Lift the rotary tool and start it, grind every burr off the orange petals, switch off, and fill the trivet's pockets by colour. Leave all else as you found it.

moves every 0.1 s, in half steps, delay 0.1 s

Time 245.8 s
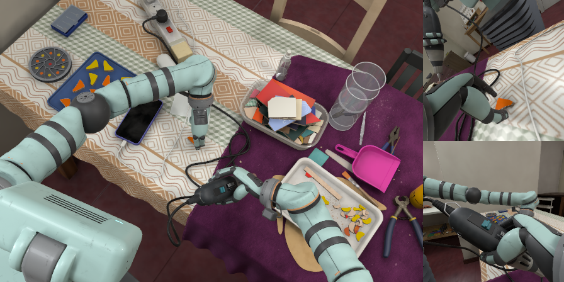C564 R524750336421558480463482591025t511516604i517557607m502550605e580703258 L514784385500600500486500599020t513483605i513438606m505463562e451730374

L497486497500500500500
hold
hold
hold
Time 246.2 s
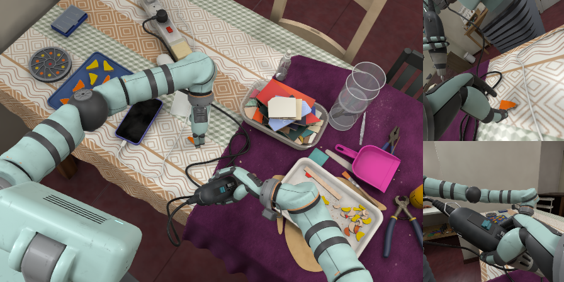C564 R524750336421558480463482591025t511516604i517557607m502550605e580703258 L515782385500600500487500599019t513483605i513438606m505463562e451730374

Lt510495500i500494500m500500502
Lt532480494i501476497m499493524
Lt542462482i505454486m498459543
Lt532450468i506451478m498422529
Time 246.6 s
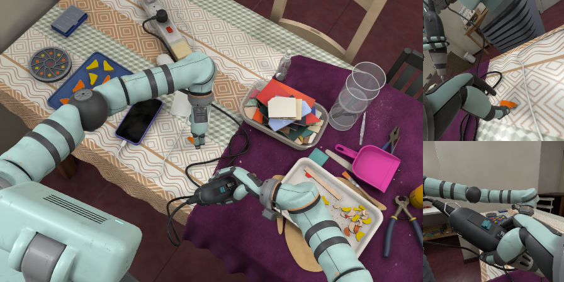C564 R524750336421558480463482591025t511516604i517557607m502550605e580703258 L515782385500600500487500599018t526477605i513430605m505464569e451730374

Lt503447462i507467480m500420502
Lt490463471i506486488m501449484
Lt492482485i504495495
Lt496496497i502501501m500501500
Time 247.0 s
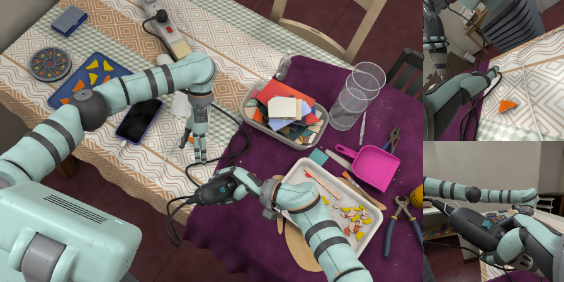C564 R524750336421558480463482591025t511516604i517557607m502550605e580703258 L515782385500600500487500599024t551416564i521382584m504378592e451730374

Lt499506508i502510509m500539515
Lt491512514i502516514m500579499
Lt483517514i502519514m501579465
Lt481513509m501548452
